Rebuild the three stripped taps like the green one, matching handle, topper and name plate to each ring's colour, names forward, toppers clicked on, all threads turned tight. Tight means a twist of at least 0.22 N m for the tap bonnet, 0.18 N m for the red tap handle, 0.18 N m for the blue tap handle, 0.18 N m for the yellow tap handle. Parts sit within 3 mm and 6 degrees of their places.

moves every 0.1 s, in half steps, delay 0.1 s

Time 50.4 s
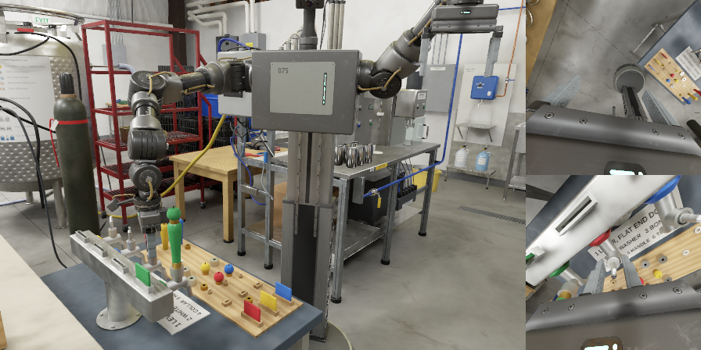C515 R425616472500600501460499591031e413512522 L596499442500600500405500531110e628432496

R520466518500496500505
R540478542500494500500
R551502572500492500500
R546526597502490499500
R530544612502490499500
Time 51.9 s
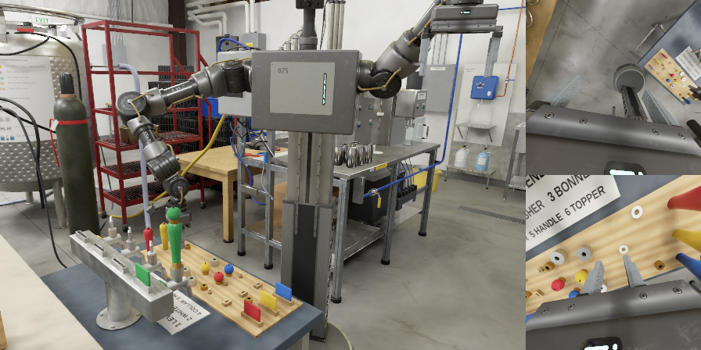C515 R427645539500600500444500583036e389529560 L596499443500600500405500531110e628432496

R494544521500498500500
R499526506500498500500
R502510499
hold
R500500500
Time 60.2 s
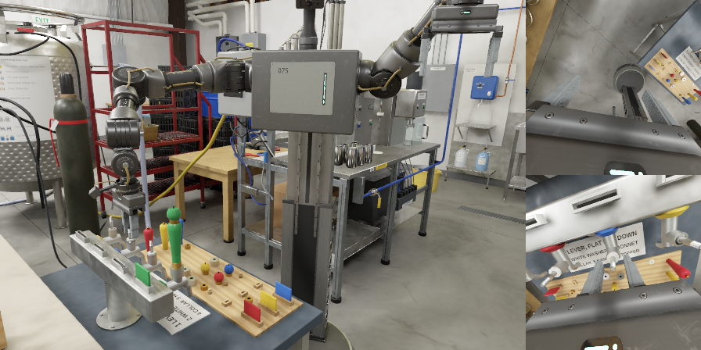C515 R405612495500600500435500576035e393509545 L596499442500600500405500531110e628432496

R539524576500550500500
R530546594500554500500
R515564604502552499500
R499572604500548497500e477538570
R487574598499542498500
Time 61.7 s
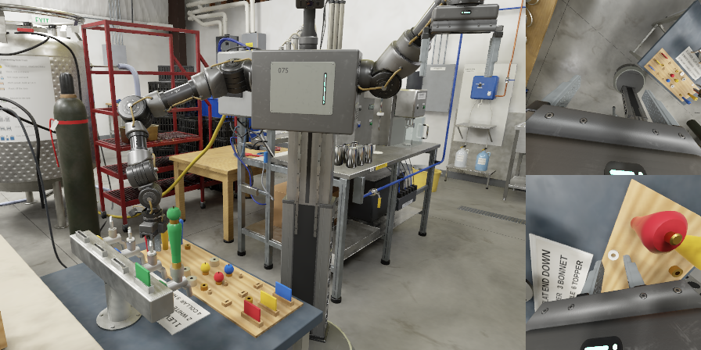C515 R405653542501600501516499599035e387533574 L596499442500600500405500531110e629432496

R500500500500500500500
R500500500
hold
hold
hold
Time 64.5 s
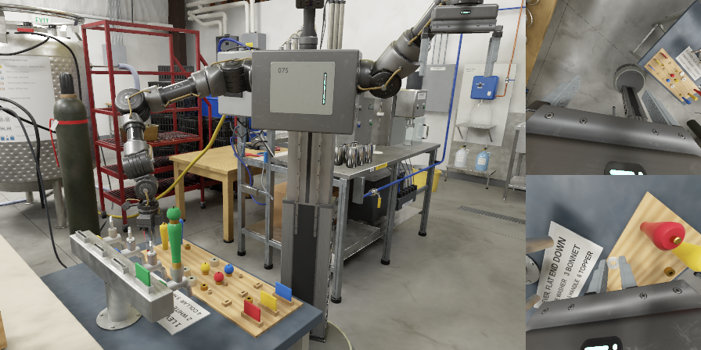C515 R403642536500600500499500600021e384525573 L596499442500600500405500531110e628432496

R464392452502464499500e489434493
R457394447500462500500e492440491
R453400448501462502500
R445410449501460502500
R443422449500460500500
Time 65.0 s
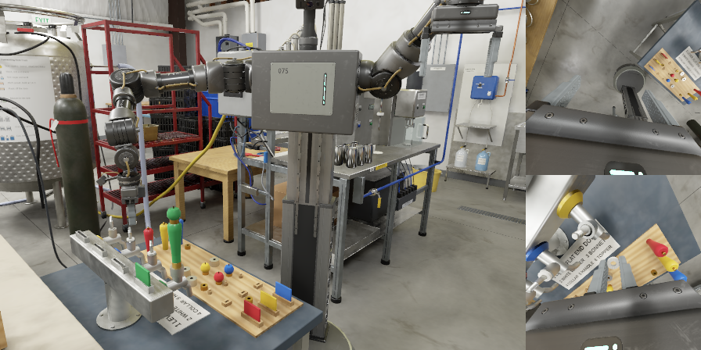C515 R393614524500600500468500595021e381509572 L596499442500600500405500531110e628432496

R450450458500466500500
R462476469500474500500
R477502485501484502500
R491516495501492502500
R499516498500496500500
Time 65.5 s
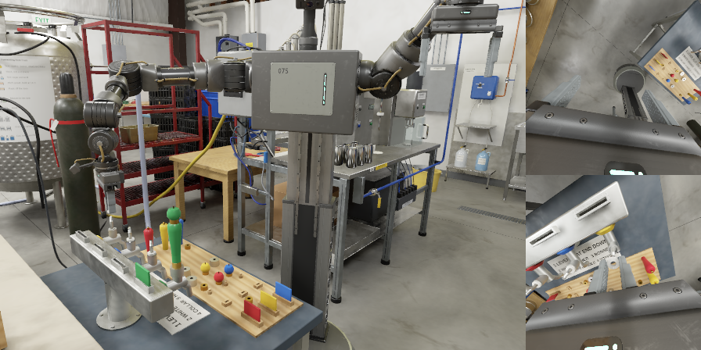C515 R382603514500600500444500583021e382503567 L596499442500600500405500531110e628432496

hold
hold
hold
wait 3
R498502501
R498504501
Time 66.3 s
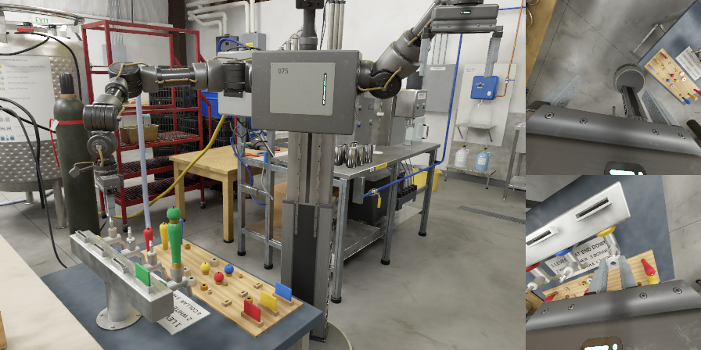C515 R381605514500600500442500582021e383504566 L596499442500600500405500531110e628432496

R500506500
R500510500
R500512500
R501512502
R501510502
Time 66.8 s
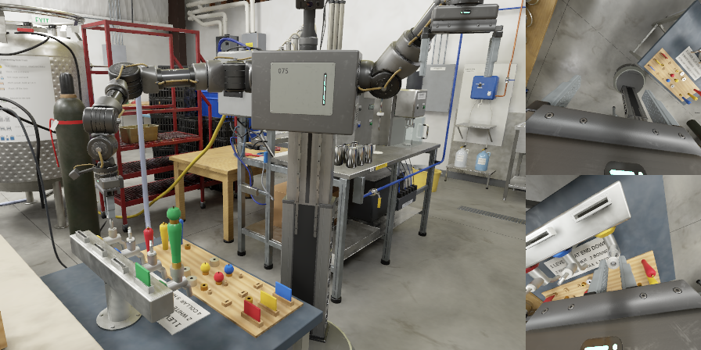C515 R381607514500600500442500582021e383506565 L596499442500600500405500531110e628432496

R500512500
R500512500
R500512500
R500510500
R500512500
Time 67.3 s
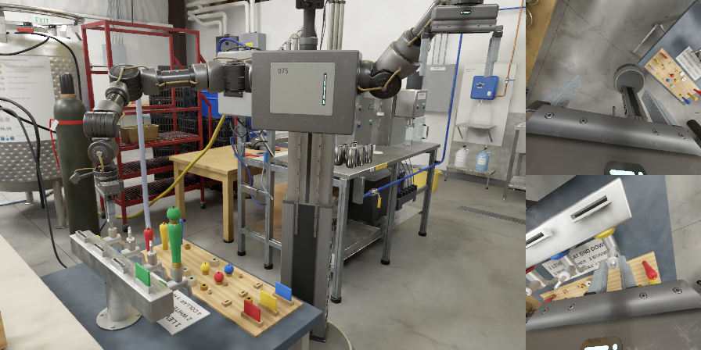C515 R381610514500600500442500582021e383507565 L596499442500600500405500531110e628432496

R501512502
R500512500
R500510500
R500510500
R500512500
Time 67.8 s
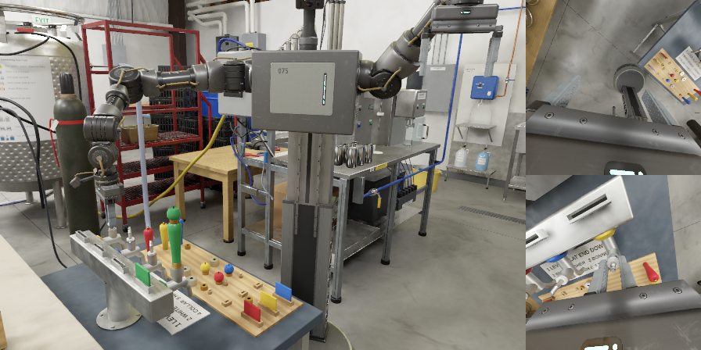C515 R381613514500600500442500582021e383509564 L596499442500600500405500531110e628432496

R500512500
R501512502
R500510500
R500508500
hold
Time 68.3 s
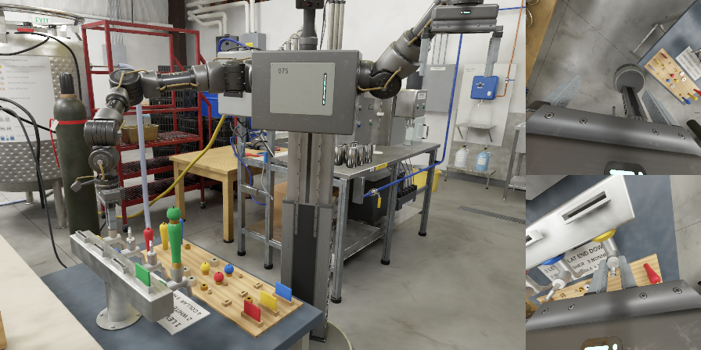C515 R381616514500600500442500582021e384511563 L596499442500600500405500531110e628432496

R500500500
hold
hold
hold
hold
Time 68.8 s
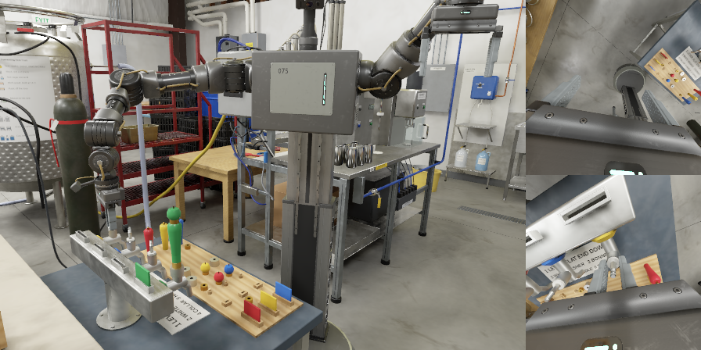C515 R381616514500600500442500582021e384511563 L596499442500600500405500531110e628432496

hold
R500500500500500500510
hold
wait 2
R503492503500498500500
R507476505500494500500
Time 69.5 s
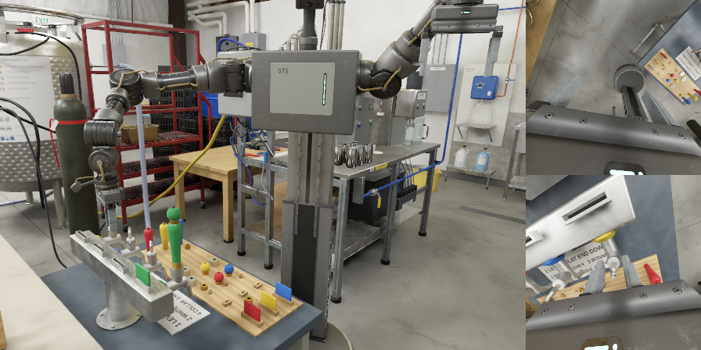C515 R381616514500600500442500581031e384510563 L596499442500600500405500531110e628432496

R520472509500490500517
R542486520500484500500
R568514527500478500500
R588538526500474500500
R599556520500474500500
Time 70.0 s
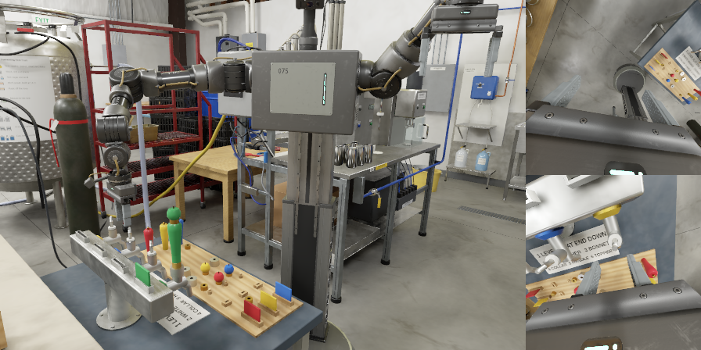C515 R394616519500600500430500571048e383510566 L596499443500600500405500531110e628432496

R601566513500476500500
R600570509500478500500e525548454
R602574505500478500500e531552446
R601572503500476500500e537556444
R601574503500476500500e544562443
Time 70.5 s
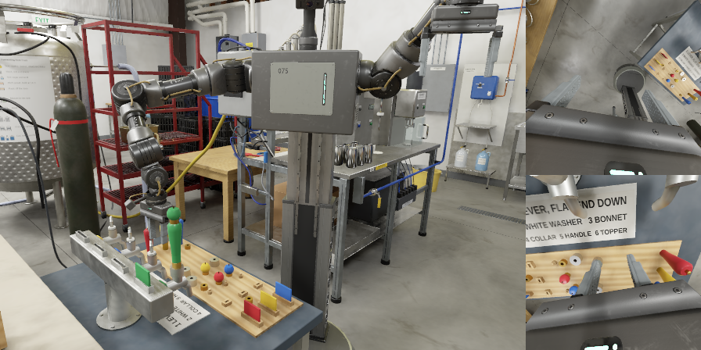C515 R420634521499600501416499555048e390523555 L596499442500600500405500531110e628432496

R588570503499478498500e545558451
R567568502499480498500e542556463
R540556501500484500500
R518540503
R504524502500496500500
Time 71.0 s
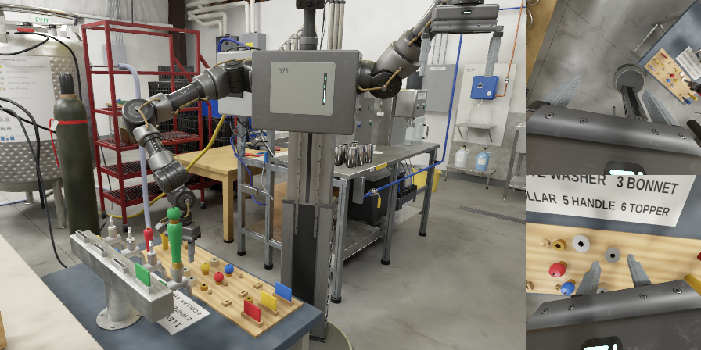C515 R435650522500600501409499541048e399536546 L596499442500600500405500531110e628432496

hold
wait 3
R500500500
hold
hold
R500524500
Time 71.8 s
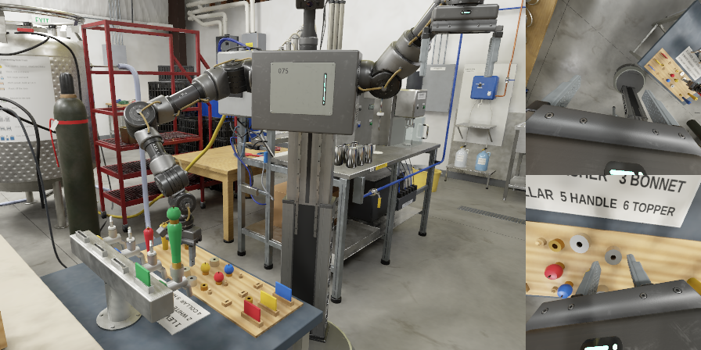C515 R435651522500600501409499541048e400536546 L596499442500600500405500531110e628432496

R500546500
R500548500
R500536500
R500520500
hold
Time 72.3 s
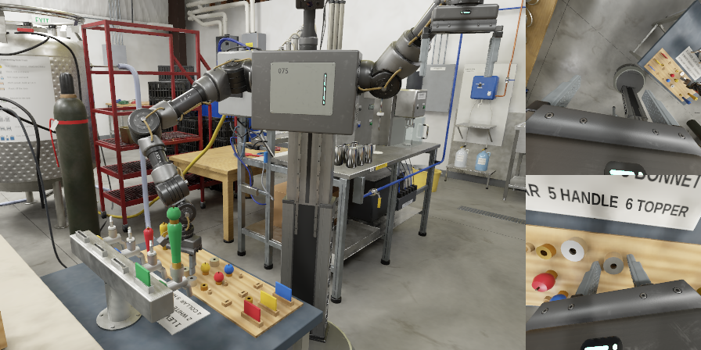C515 R435660522500600501409499541048e403542546 L596499442500600500405500531110e628432496

hold
R500500500500500500460
R500500500500500500460
R500500500500500500460
hold
R500500500500500500467
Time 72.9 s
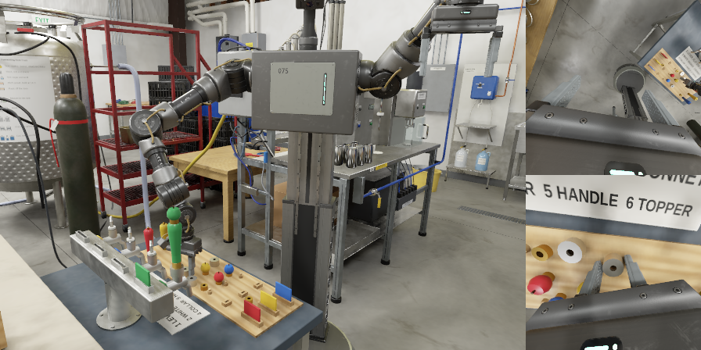C515 R435661522500600501409499541033e403543546 L596499442500600500405500531110e628432496

hold
hold
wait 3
R499474498499488498500
R499446498499472498500
R493410495500450500500
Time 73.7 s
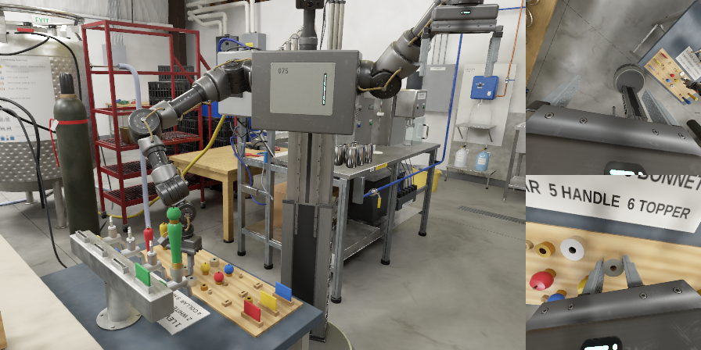C515 R435656522500600500405500532033e401539546 L596499442500600500405500531110e628432496

R490390490501430502500
R478376482501418502500e463412505
R468372474500410500500e467404507
R458378465502410499500e472404507
R449382456502410499500e481402502
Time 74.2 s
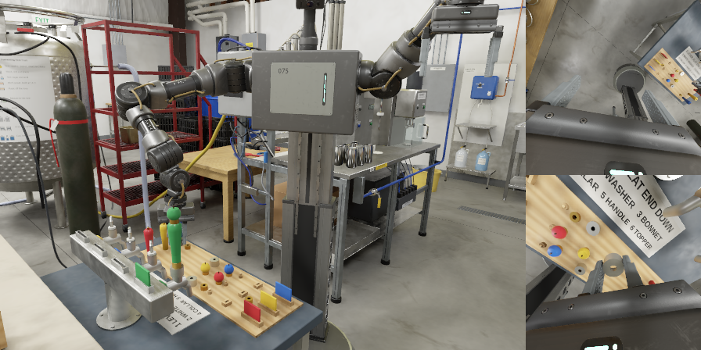C515 R429625516500600500407499462033e393516547 L596499442500600500405500531110e628432496

R440394448503416500500
R431402440501418502500e490432510
R423418431500412500500e494450505
R421438428500408500500
R428468435500416500500
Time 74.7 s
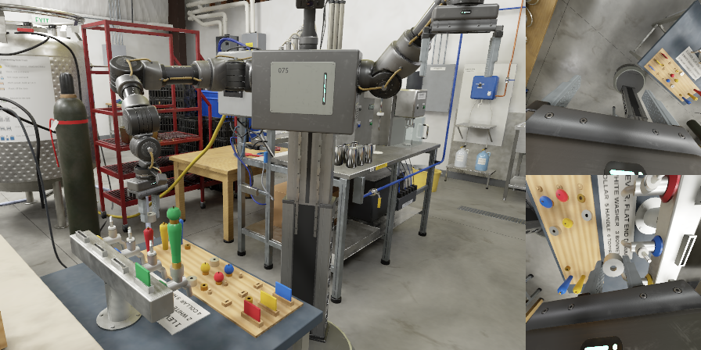C515 R413604502500600500453500412033e390501548 L596499442500600500405500531110e628431496

R444498450498432501500
R468518470498452501500
R487524487498472501500
R497516497
hold
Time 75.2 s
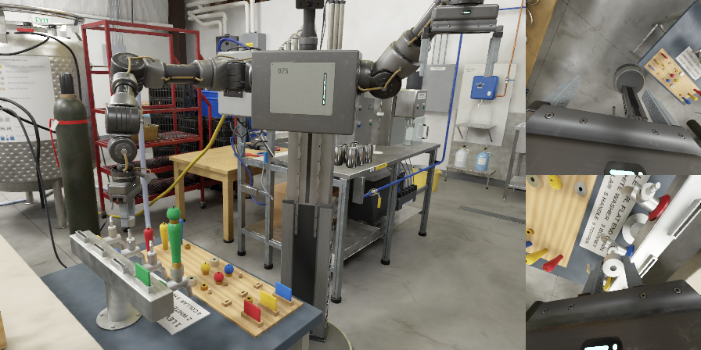C515 R403605493500600499497499400033e393499543 L596499442500600500405500531110e628432496

R500500503500500500500
hold
hold
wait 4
R503502500
R503506500
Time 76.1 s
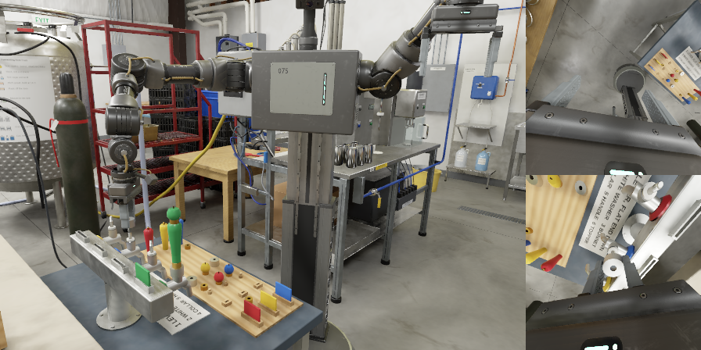C515 R403605493500600499497499400033e393500543 L596499442500600500405500531110e628432496

R500510500
R500510500
R500510500
R500510500
R500510500
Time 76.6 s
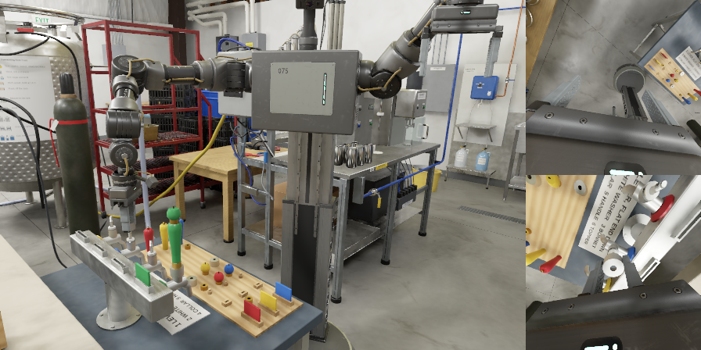C515 R403608493500600500497500400033e394502542 L596499442500600500405500531110e628432496

R500510500
R500510500
R500510500
R502510499
R502510499
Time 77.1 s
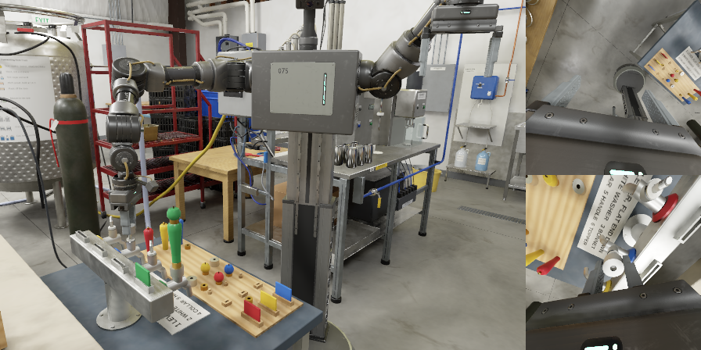C515 R403610493500600500497500400033e394503541 L596499442500600500405500531110e628432496

R503510497
R502510499
R503512500
R500512503
R497510503
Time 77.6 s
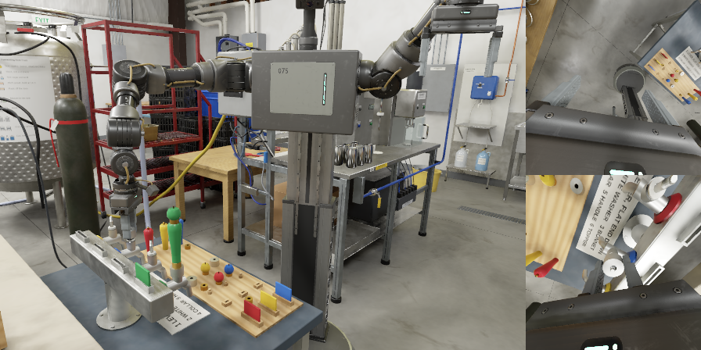C515 R403613493500600499497499400033e395505541 L596499442500600500405500531110e628432496

R497508503
R498510501
R500510500
R500510500
R501510502
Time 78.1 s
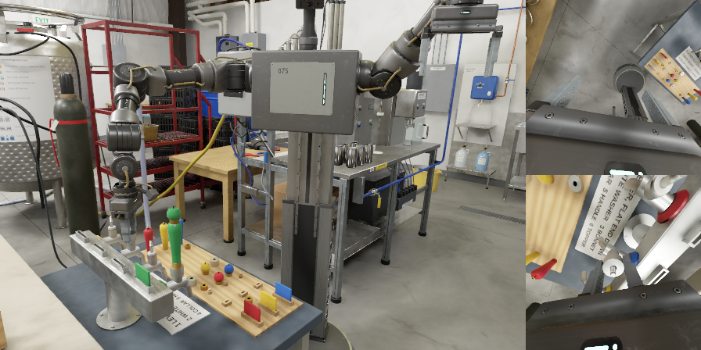C515 R403616493500600499497499400033e395507540 L596499442500600500405500531110e628432496

R501512502
R500508500
hold
R500500500
hold
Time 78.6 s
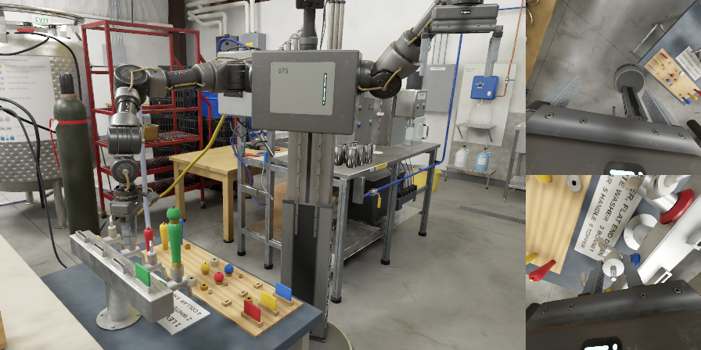C515 R403618493500600499497499400033e396508540 L596499443500600500405500531110e628432496

hold
hold
hold
hold
R500500500500548500500
R500500500500598500500
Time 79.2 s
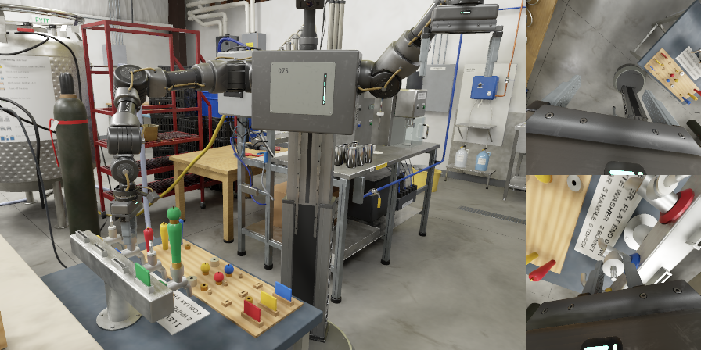C515 R403618493500600499495499400033e395508540 L596499442500600500405500531110e628432496

R500500500500622500500
R500500500500620500500
R500500500500622500500
R500500500500622500500
R500500500500624500500
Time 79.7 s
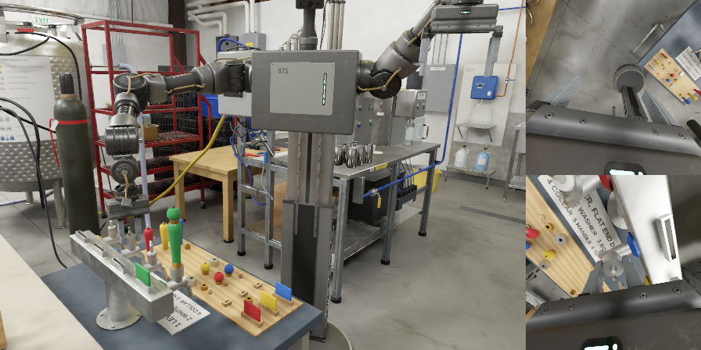C515 R403618493499600500410499455033e394514543 L596499442500600500405500531110e628432496

R500500500500624500500
R500500500499622498500e498518510
R500500500499622498500
R500500500500624500500
R500500500500622500500
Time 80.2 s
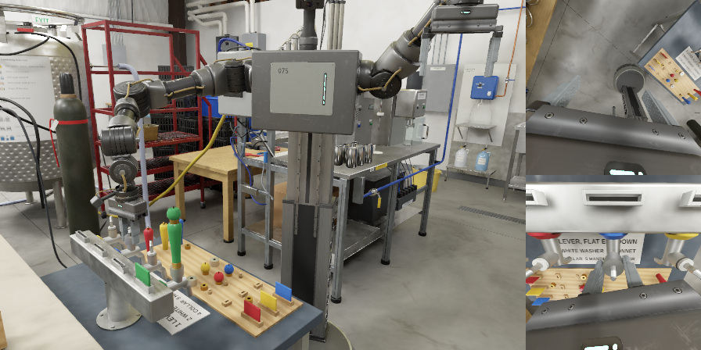C515 R403618493500600501420500560033e394520545 L596499442500600500405500531110e628432496

R500500500500624500500
R500500500500624500500
R500500500500624500500e501514507
R500500500500624500500
R500500500500624500500
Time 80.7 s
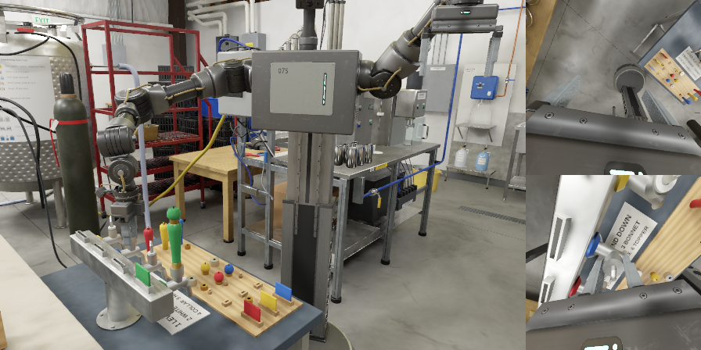C515 R403618493500600500516499599033e394525547 L596499442500600500405500531110e628432496

R500500500500624500500e500506503
R500500500500624500500
R500500500500622500500e500500500
R500500500500622500500e500500500
R500500500500622500500e498496501
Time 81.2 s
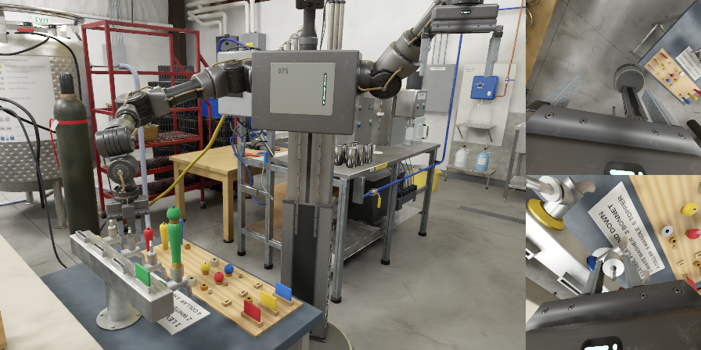C515 R403618493501600500598499520033e394527548 L596499442500600500405500531110e628432496

R500500500500622500500e500502500
R500500500500624500500e500498500
R500500500500624500500e500498500
R500500500500616500500
R500500500500574500500
